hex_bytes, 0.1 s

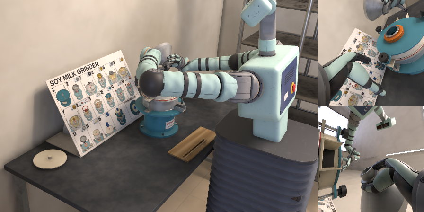R 69 679 1773, -82 0 -57, 36 -77 -53, 45, tips 13 17 104, 18 71 106, 4 77 105. L -39 697 1504, 0 100 0, 43 0 -90, 81, tips 13 10 103, 20 -89 104, 5 -89 105. Base. Camera 978, 2 46 89, 100 -5 0

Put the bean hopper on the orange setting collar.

83A8A18C57A185A6BAA1A800800800800800800800800800800800800800800800000800800800800800800800800800800800800
